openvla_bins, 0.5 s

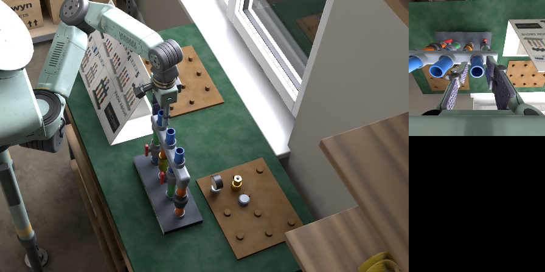R -122 -61 1781, -9 60 79, -38 -76 54, 38. Base. Camera 2431, 8 -61 -79

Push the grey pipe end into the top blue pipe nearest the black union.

156 121 135 129 120 117 117 128 128 128
